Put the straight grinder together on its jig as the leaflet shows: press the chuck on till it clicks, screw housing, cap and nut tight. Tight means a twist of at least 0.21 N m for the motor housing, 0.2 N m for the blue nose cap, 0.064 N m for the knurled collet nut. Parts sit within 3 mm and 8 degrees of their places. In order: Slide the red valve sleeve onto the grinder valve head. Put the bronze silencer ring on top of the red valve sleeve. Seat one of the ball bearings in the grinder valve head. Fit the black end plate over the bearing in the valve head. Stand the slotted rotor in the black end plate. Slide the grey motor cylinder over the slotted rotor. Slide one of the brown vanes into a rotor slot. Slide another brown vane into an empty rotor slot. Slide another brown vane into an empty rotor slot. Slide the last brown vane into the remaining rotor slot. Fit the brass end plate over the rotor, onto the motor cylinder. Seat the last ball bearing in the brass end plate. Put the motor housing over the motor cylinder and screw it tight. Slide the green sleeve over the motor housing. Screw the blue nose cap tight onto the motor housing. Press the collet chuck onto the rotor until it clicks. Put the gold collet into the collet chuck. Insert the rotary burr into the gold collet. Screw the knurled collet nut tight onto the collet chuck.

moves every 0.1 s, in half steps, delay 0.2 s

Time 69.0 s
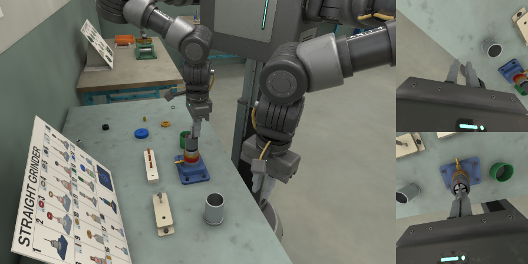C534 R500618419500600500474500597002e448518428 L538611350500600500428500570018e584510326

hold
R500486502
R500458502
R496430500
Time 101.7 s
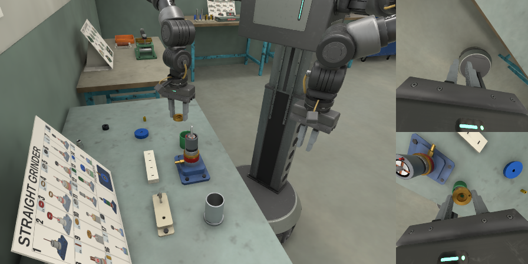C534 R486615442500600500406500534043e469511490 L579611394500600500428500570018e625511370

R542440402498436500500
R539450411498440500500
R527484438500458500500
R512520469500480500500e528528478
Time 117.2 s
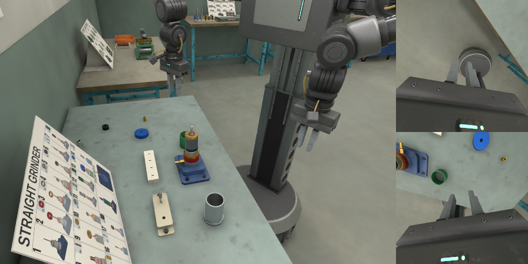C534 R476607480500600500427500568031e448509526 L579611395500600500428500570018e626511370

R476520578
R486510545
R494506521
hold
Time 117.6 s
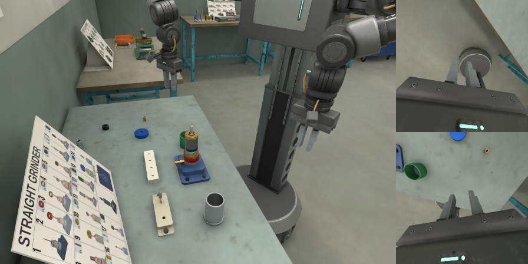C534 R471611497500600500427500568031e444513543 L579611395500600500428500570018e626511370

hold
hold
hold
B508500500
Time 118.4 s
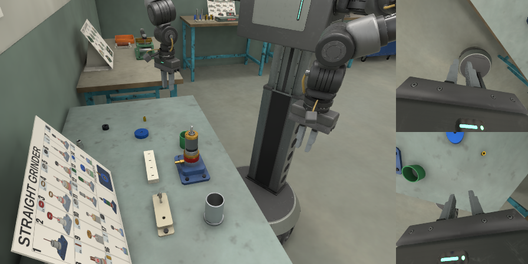C534 R466610492499600499427500568031e439513538 L574610390499600499428500570018e620511364

B560500500
B558500500
B552500500
B542500500
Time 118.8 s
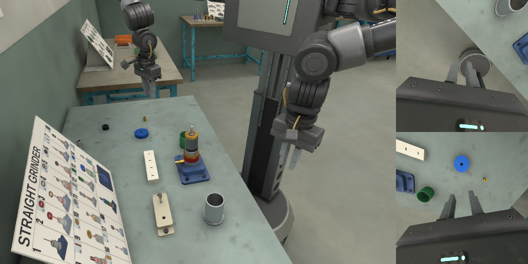C534 R448611473500600500427500568031e422513520 L556611371500600500428500570018e603511347

B530500500
B516500500
hold
hold
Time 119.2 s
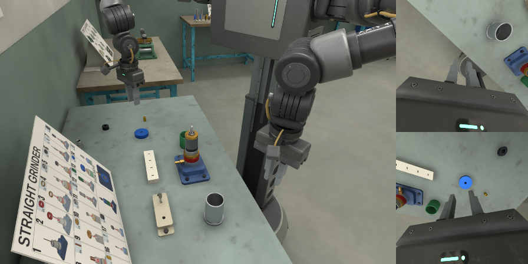C534 R439611463500600500427500568031e412513510 L546611360500600500428500570018e593511337

hold
hold
hold
hold
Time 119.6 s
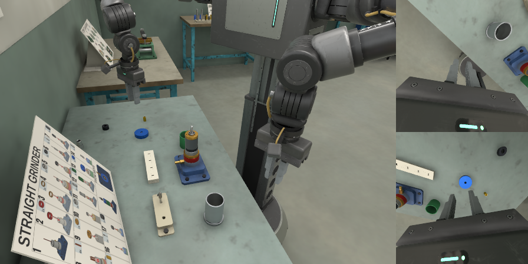C534 R440611464500600500427500568031e412513510 L547610361500600500428500570018e594511337

hold
hold
L478510504500490500540
L448526506500476500540
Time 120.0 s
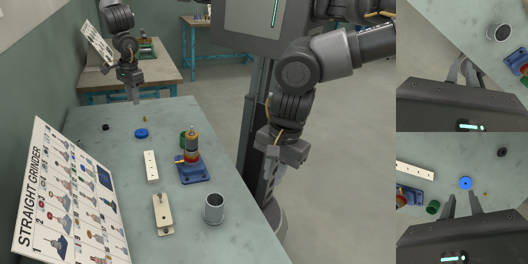C534 R439611464500600500427500568031e412513510 L547611361500600500428500570018e594511337

L416544509500462500540
L398552510500454500534
L389556511500450500500
L393554513498450500500
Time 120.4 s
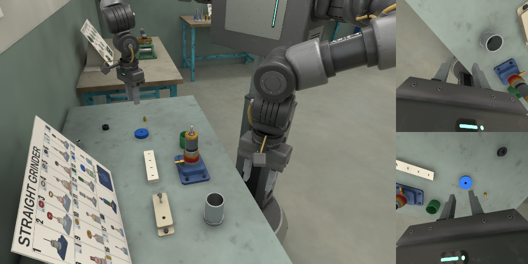C534 R439611464500600500427500568031e412513510 L533618363500600500414500552063e579517339

L417542511498460502500
L440530507498472502500
L470514502500486502500
L490504501500494502500
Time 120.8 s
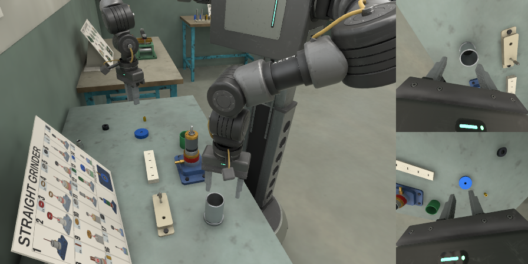C534 R439611464500600500427500568031e412513510 L515627365500600500403500526069e563526345

hold
hold
L500500500
L498510500
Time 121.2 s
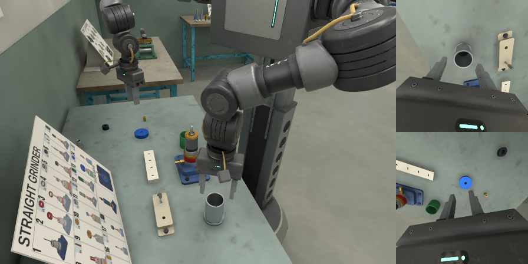C534 R439611464500600500427500568031e412513510 L514628365499600500403500523069e562527345

L496524502e487510507
L496536502
L498542500
L500542500
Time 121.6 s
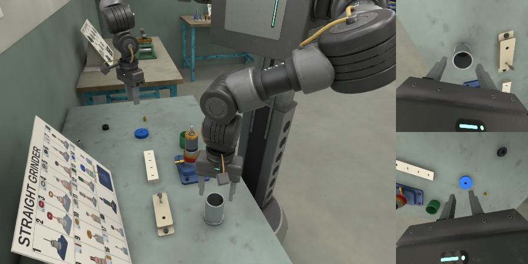C534 R439611464500600500427500568031e412513511 L513632365500600500403500523069e560528346

L500538500
L500528502
L500516500
L500506500500500498475
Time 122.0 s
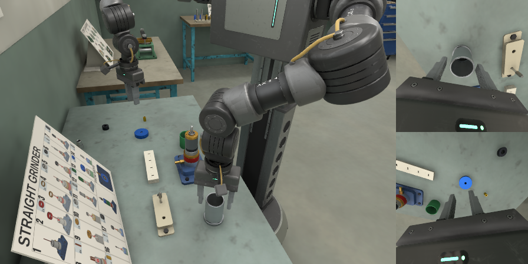C534 R439611464500600500427500568031e412513511 L513640365500600500403500523069e559534348

hold
hold
L502498500
hold
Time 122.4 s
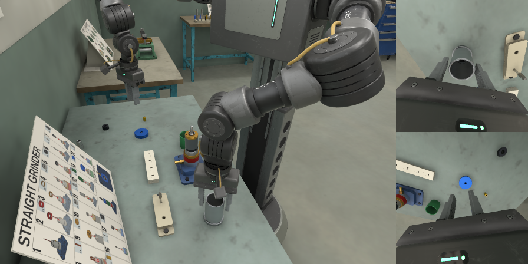C534 R439611464500600500427500568031e412513511 L513640365500600500403500523051e559535348

hold
L500484500
L500458502500500500490
L497428512500492502500
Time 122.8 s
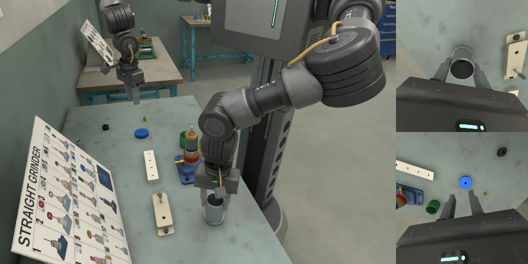C534 R439611464500600500427500568031e412513510 L513640365500600500403500523051e559534348

L490406529500478500500
L482398552500462500500
L474404574500444500500e461448515
L469412591500432498500e442438529
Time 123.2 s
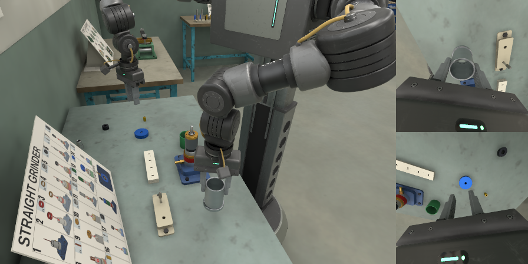C534 R439611464500600500427500568031e412513510 L511623370500600500400500509051e559524346

L466416599500424498500e431434540
L464418605500420500500e426422550
L466420607502420500500e427420560
L466418607502420500500e431414568
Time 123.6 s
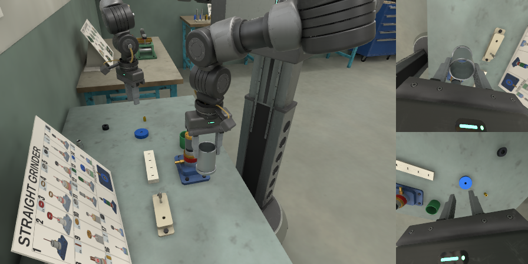C534 R439611464500600500427500568031e412513510 L505606389500600499408499460051e547511354

L466420605502420500500e438420573
L470436597500426498500e442434575
L474470582500438498500e449472562
L482510556502458500500e463508539
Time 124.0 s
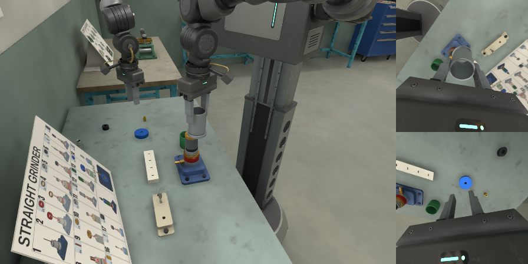C534 R439611464500600500427500568031e412513511 L498590410500600499443500418051e534495368

L490538527502478502500
L496550504
L502550498
L502536500
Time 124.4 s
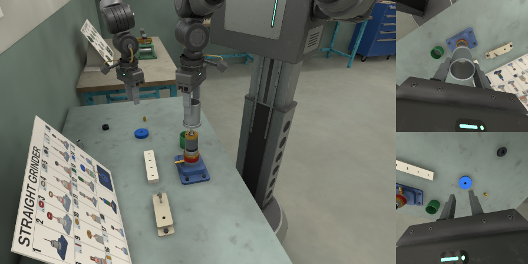C534 R439611464500600500427500568031e412513511 L496596417500600500460500408051e528500373

L500518502
hold
hold
hold
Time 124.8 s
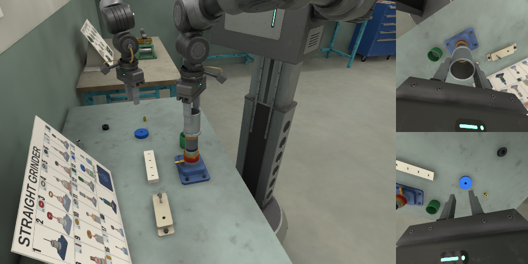C534 R439611464500600500427500568031e412513510 L496601417500600500460500408051e527504373

hold
L500498502
L498500504
L498504504
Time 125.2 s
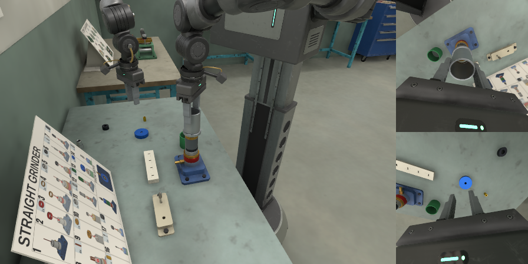C534 R439611464500600500427500568031e412513511 L496601417500600500460500408051e527504373

L500508502
L502508500
L502508500
L500508500
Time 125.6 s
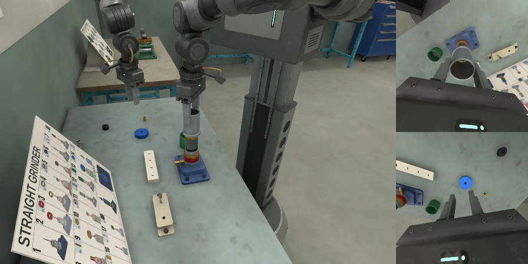C534 R439611464500600500427500568031e412513511 L496602418500600500460500408051e527505373

L500506500
L500504500
L500502500
hold
